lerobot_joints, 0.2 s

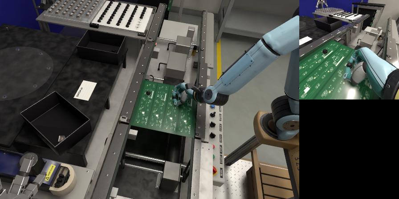R joints 1 14 11 141 74 -40 14, 723 -88 84, 54 11 -83, 24 -97 2, 8, tips 18 30 107, 18 62 108, 6 45 63, -10 43 56, -22 42 51. Torso joints 522. Camera 765 599 867, 6 -64 -77, -98 -19 8
{"j1.pos": 0.7, "j2.pos": 14.3, "j3.pos": 11.3, "j4.pos": 141.4, "j5.pos": 74.0, "j6.pos": -40.1, "j7.pos": 13.9, "grip.pos": 9, "thumb_x.pos": 18.3, "thumb_y.pos": 30.2, "thumb_z.pos": 107.0, "index_x.pos": 17.9, "index_y.pos": 61.5, "index_z.pos": 107.8, "middle_x.pos": 6.5, "middle_y.pos": 45.3, "middle_z.pos": 62.8, "ring_x.pos": -10.0, "ring_y.pos": 42.6, "ring_z.pos": 55.9, "little_x.pos": -21.7, "little_y.pos": 41.7, "little_z.pos": 50.7, "t1.pos": 521.9}

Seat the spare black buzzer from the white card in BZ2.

{"j1.pos": 0.6, "j2.pos": 14.4, "j3.pos": 11.3, "j4.pos": 141.3, "j5.pos": 74.0, "j6.pos": -40.1, "j7.pos": 14.0, "grip.pos": 0, "thumb_x.pos": 18.2, "thumb_y.pos": 32.2, "thumb_z.pos": 106.5, "index_x.pos": 18.4, "index_y.pos": 59.1, "index_z.pos": 106.8, "middle_x.pos": 6.5, "middle_y.pos": 44.6, "middle_z.pos": 62.4, "ring_x.pos": -10.5, "ring_y.pos": 42.1, "ring_z.pos": 56.3, "little_x.pos": -21.3, "little_y.pos": 41.7, "little_z.pos": 50.7, "t1.pos": 521.9}
